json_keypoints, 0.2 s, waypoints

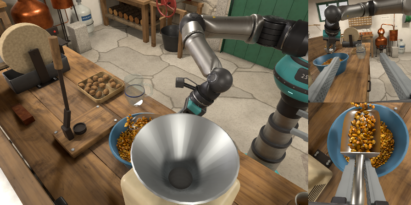R 486 -259 176, 42 -41 -81, -85 -48 -19, 17. L 259 48 240, 13 -99 7, -99 -13 1, 80. Camera 872 42 723, -54 -52 -67, -68 73 -1
{"right": {"points": [436.1, -209.7, 273.6, 501.8, -250.6, 180.0, 470.2, -268.4, 173.0]}, "left": {"points": [242.7, 167.1, 231.3, 209.2, 41.8, 240.2, 308.3, 55.1, 239.0]}}

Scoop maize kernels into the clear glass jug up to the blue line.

{"right": {"points": [435.6, -209.3, 274.8, 494.2, -254.1, 179.7, 477.1, -263.8, 175.8]}, "left": {"points": [242.3, 167.0, 231.5, 208.8, 41.7, 240.3, 307.9, 55.1, 239.2]}}
